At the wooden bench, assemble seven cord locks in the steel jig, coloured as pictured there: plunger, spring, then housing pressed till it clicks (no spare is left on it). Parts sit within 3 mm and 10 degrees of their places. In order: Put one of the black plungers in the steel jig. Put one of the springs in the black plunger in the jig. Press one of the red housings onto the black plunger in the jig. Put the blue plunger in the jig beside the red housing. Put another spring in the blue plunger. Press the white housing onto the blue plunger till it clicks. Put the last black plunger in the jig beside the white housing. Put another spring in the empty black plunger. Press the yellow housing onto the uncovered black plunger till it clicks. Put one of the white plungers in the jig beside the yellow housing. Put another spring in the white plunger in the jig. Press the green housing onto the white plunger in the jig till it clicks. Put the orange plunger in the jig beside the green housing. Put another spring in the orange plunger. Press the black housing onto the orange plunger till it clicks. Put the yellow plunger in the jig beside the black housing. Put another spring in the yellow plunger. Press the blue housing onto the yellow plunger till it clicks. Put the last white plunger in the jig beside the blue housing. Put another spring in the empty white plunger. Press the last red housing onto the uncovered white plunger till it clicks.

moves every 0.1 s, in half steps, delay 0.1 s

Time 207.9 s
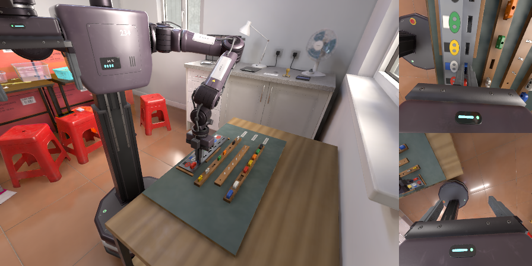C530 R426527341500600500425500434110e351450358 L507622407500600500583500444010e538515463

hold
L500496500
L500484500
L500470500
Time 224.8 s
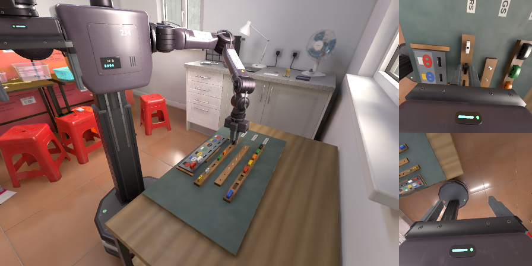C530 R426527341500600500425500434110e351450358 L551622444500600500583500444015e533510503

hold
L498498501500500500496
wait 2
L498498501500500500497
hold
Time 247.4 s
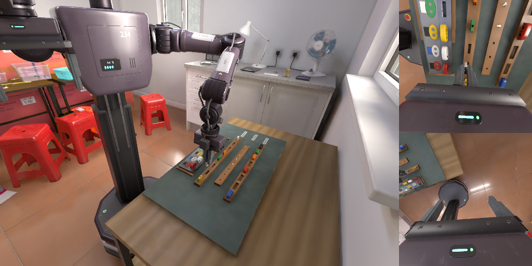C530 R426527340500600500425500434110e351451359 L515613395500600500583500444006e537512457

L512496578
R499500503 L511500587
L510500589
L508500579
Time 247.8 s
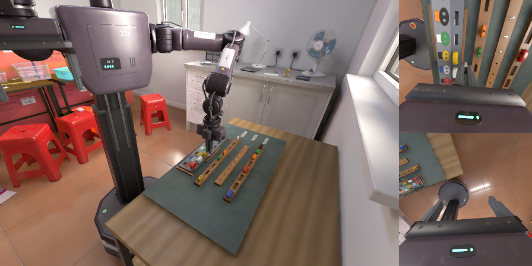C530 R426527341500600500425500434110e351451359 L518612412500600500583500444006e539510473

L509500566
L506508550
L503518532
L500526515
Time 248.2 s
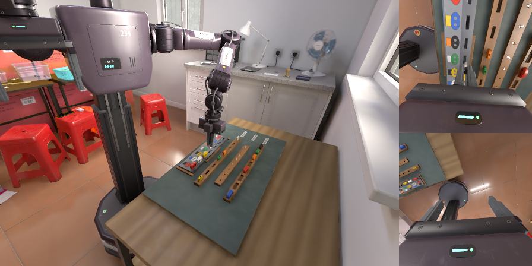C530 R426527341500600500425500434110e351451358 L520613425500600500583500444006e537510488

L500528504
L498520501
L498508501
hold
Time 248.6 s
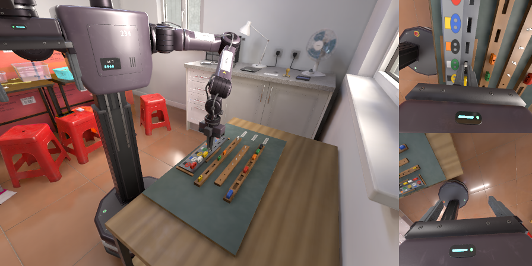C530 R426527341500600500425500434110e351451358 L520619426500600500583500444006e537512488

hold
hold
L498500501
L498502501
L498504501
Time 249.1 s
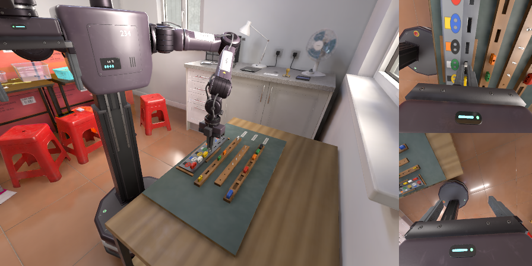C530 R426527341500600500425500434110e351451359 L520619426500600500583500444006e537512488

L499508503
L499510503
L498510501
L498506501
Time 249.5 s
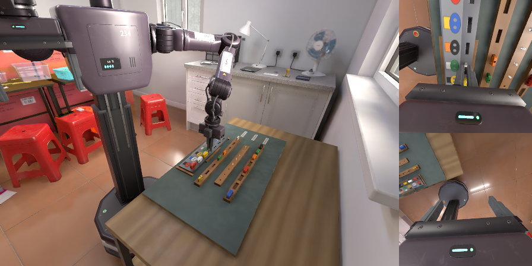C530 R426527341500600500425500434110e351451359 L520621426500600500583500444006e537513488

hold
hold
L498498501500500500510
L498498501500500500508
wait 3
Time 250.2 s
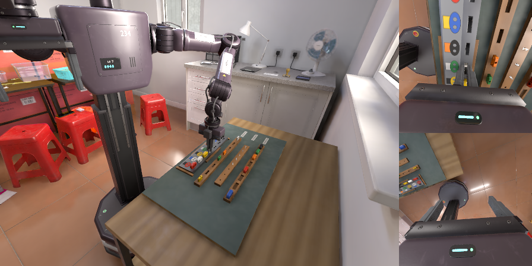C530 R426527341500600500425500434110e351451359 L520621426500600500583500444006e537513487

hold
hold
L500486500e502490499
L500472500e502484504
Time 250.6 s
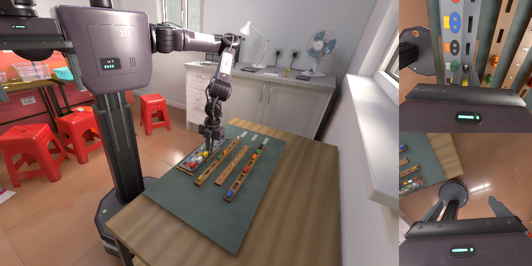C530 R426527341500600500425500434110e351451359 L520621426500600500583500444014e537513487

L506468498
L515474494
L534486483
L554496475
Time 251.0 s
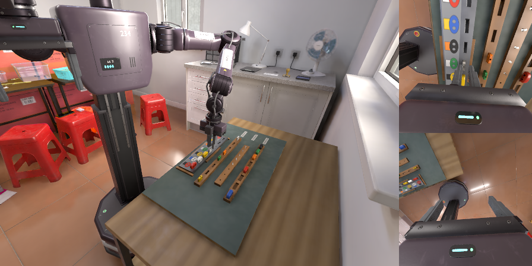C530 R426527341500600500425500434110e351451359 L521616426500600500583500444014e537510488

L573498467
L583498460
L579498462e505494456
L567500469
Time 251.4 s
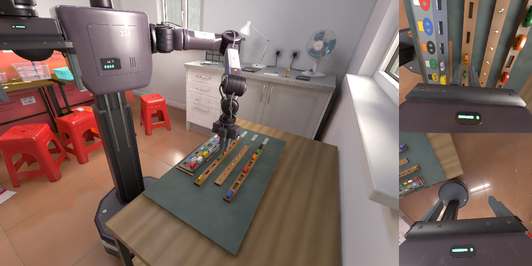C530 R426527341500600500425500434110e351451359 L537615418500600500583500444014e538510483

L547508478
L527522486
L513530494
L504530500
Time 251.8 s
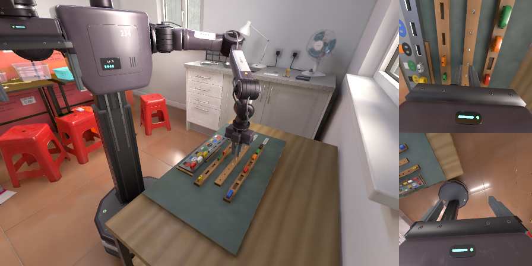C530 R426527341500600500425500434110e351451359 L548618413500600500583500444014e539510476

L501520502
hold
hold
hold
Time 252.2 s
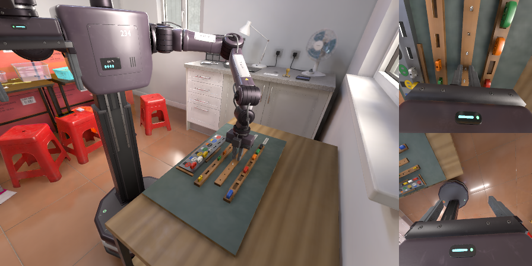C530 R426527341500600500425500434110e351451359 L549623413500600500583500444014e539513475

hold
L498498501500500500496
hold
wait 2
L498498501500500500497
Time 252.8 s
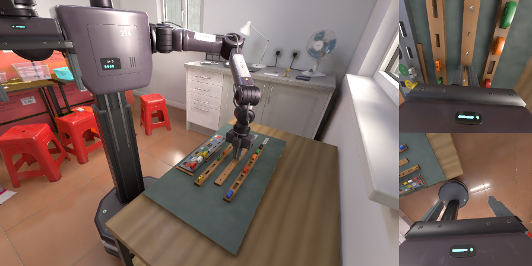C530 R426527341500600500425500434110e351451358 L549622413500600500583500444010e539513475

hold
L498498501500500500497
hold
hold
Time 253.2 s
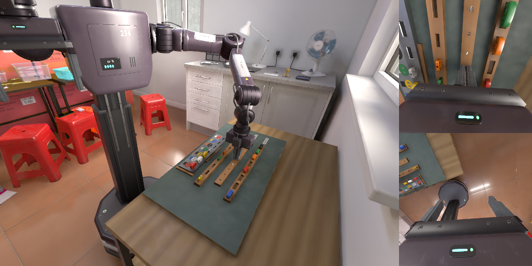C530 R426527341500600500425500434110e351451358 L549622413500600500583500444002e539513474

L498486501
L498472501
L489462505499500498506
L479460511
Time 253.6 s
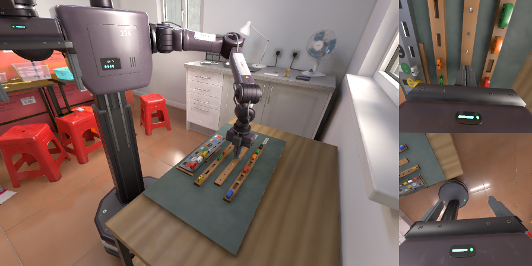C530 R426527341500600500425500434110e351451358 L549620413500600500583500444003e539511475

L462470518500500500500
L444484526
L426492536e497494529
L413496541
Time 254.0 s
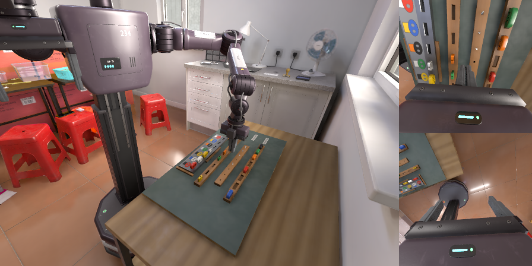C530 R426527341500600500425500434110e351451359 L541614416500600500583500444003e538509482

L417498540
L428500535
L449504524
L469508513
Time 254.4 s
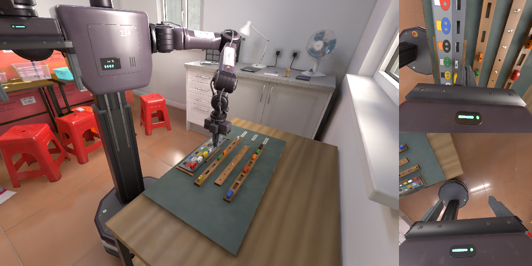C530 R426527341500600500425500434110e351451358 L524613425501600500583499444003e537509489

L483512507
L493512503
L499508503
hold
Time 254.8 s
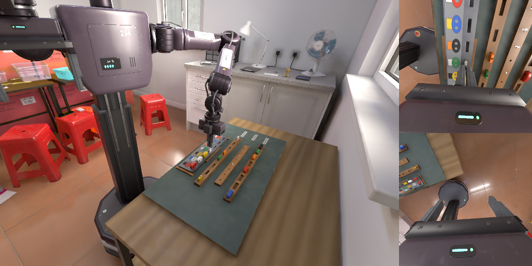C530 R426527341500600500425500434110e351451358 L520616426500600500583500444003e537511489

hold
L498498501
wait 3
L497498499
hold
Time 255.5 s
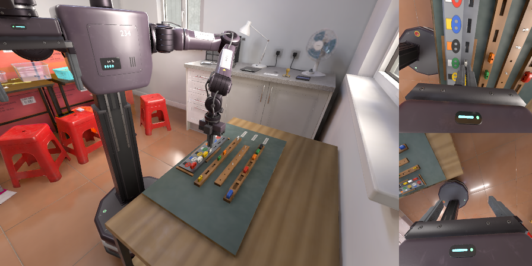C530 R426527341500600500425500434110e351451358 L520616426500600500583500444003e537511489

hold
hold
L498500501
L498502501
L499504503
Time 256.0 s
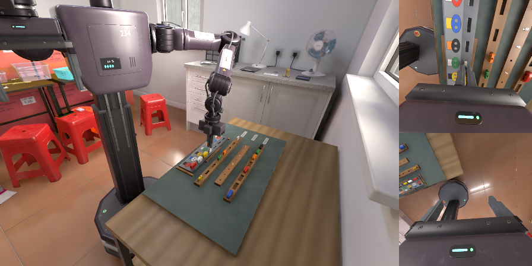C530 R426527341500600500425500434110e351451358 L520616426500600500583500444003e537511489

L499508503
L498510501
L498510501
L500506500
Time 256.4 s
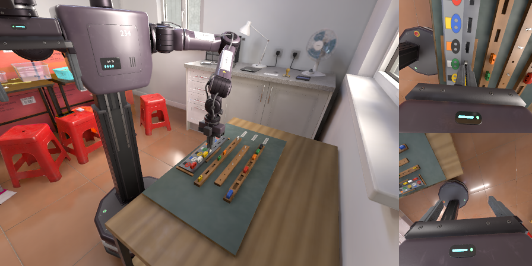C530 R426527341500600500425500434110e351451358 L520618426500600500583500444003e537512488

hold
hold
L498498501500500500510
hold
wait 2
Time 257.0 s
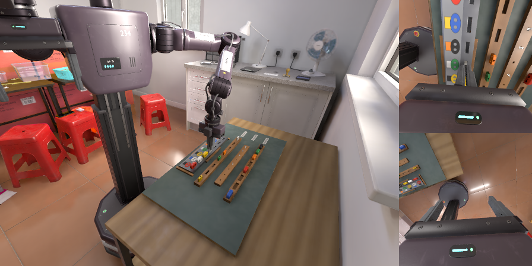C530 R426527341500600500425500434110e351451358 L520619426500600500583500444003e537512488

hold
L498490501
L498476501500500500508
L507476501
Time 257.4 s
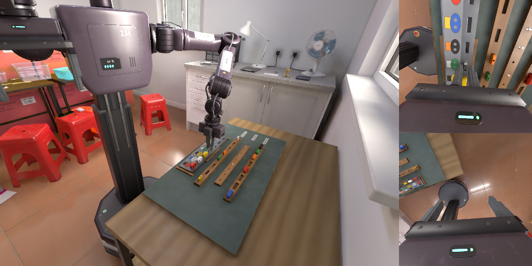C530 R426527341500600500425500434110e351451358 L520618426500600500583500444013e537512488

L518488501
L538498501
L560500503e500490504
L581500502
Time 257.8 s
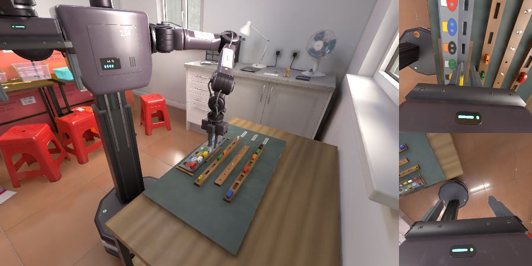C530 R426527341500600500425500434110e351451358 L524615426500600500583500444021e537511490

L598498501
L605498501
L607498502
L607498502
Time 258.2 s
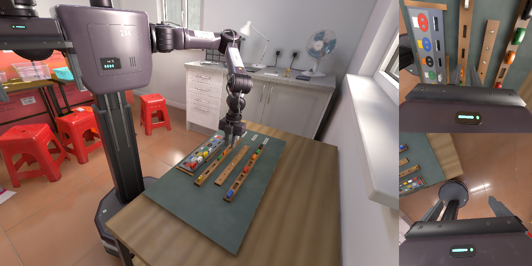C530 R426527341500600500425500434110e351451358 L545615426500600500583500444021e537509490

L605498501
L594498501e508496457
L579498501
L559504501
